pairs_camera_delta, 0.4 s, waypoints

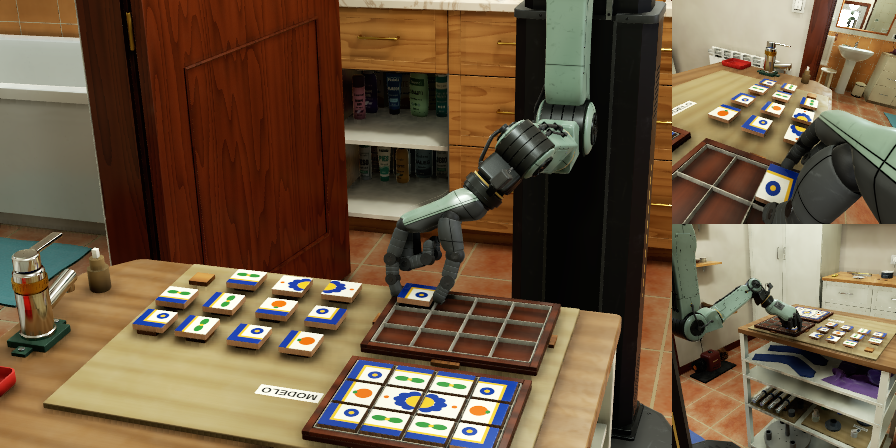R 124 97 1680, -15 99 -2, -94 -14 30, 28, tips 19 24 149, 19 90 150, 8 54 75, -14 51 67. Camera 790, -5 -92 -39

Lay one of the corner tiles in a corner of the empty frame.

position x=+0 y=+0 z=+0 grip=+3 thumb thumb_x=+0 thumb_y=-3 thumb_z=+0 index index_x=+0 index_y=+3 index_z=+0 middle middle_x=+0 middle_y=-1 middle_z=+1 ring ring_x=+0 ring_y=+0 ring_z=+0
